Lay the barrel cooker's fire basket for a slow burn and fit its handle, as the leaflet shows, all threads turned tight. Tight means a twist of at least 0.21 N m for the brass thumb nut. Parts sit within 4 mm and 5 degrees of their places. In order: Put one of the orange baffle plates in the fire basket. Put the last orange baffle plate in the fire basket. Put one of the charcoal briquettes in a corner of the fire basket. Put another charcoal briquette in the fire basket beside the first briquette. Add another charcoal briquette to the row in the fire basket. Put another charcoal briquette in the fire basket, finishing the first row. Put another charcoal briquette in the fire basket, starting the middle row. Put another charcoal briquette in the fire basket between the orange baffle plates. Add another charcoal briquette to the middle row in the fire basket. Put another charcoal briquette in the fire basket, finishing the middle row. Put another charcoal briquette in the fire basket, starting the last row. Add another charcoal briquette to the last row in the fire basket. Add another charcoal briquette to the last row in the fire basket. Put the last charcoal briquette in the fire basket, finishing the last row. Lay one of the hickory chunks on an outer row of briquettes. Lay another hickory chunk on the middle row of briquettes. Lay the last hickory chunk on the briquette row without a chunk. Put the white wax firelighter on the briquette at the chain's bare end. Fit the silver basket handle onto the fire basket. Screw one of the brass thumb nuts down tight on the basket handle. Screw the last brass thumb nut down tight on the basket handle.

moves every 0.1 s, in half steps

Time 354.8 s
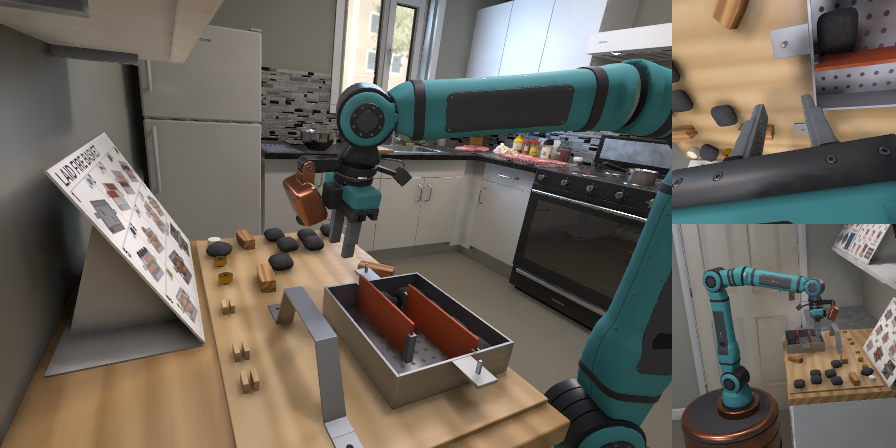C518 R504563400492599515547517413039

R416518580484496491500
R392526603481494490500
R378540618479494488500
R377556619480494491500
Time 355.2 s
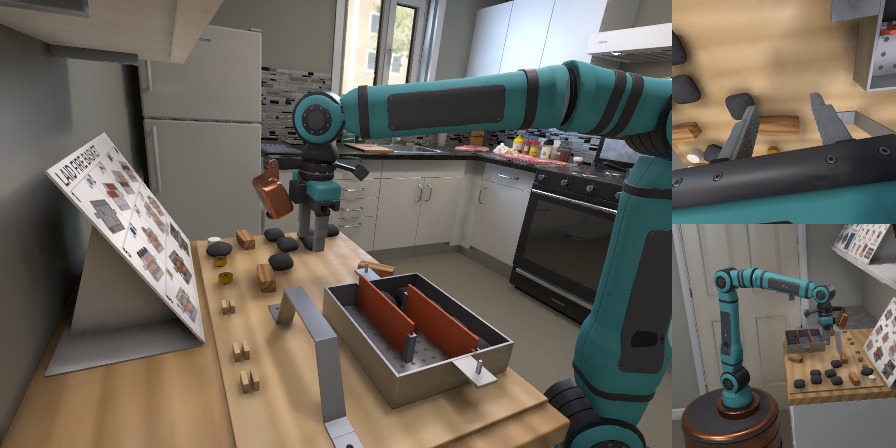C518 R488567415498600505550506413057

R391568606485496494500
R413570586
R446552556
R474530529500500500500
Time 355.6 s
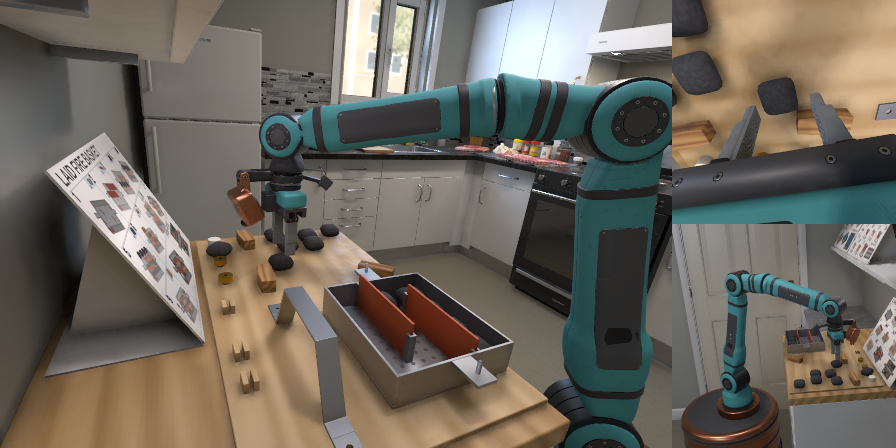C518 R475577428500600500551500414057

hold
hold
hold
R501498498
R501502498
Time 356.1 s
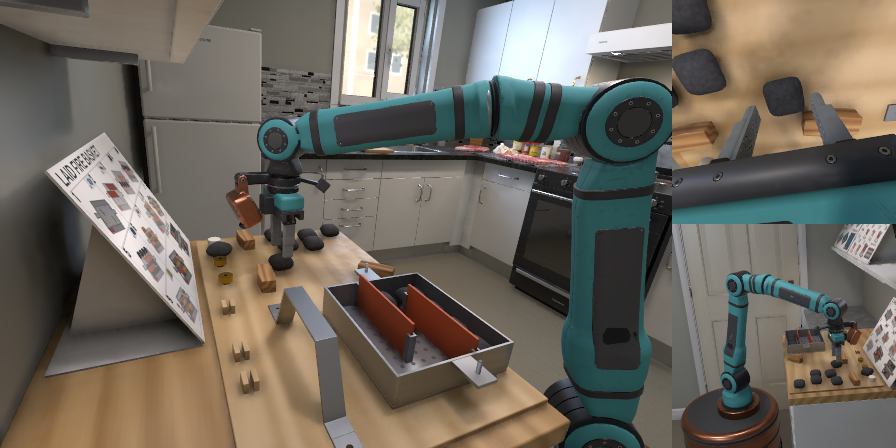C518 R474578429500600500551500414057

R501520498
R501540498500500500497
R501542498500500500496
R501532498
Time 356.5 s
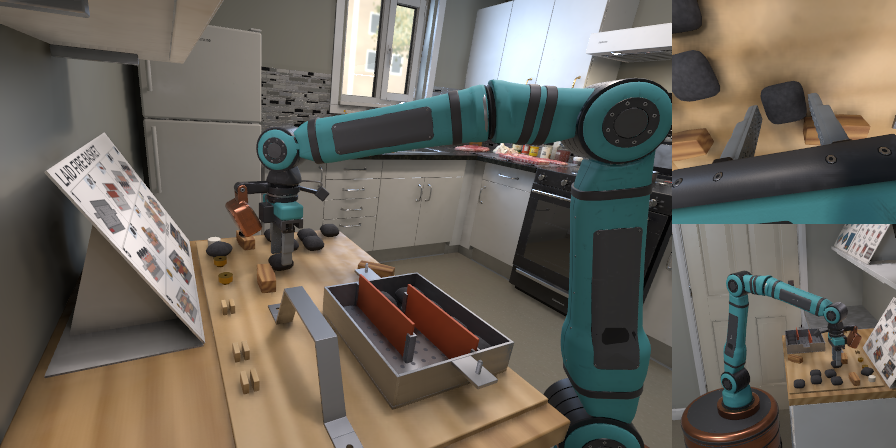C518 R474584429500600500551500414053

hold
hold
hold
R501498498500500500497
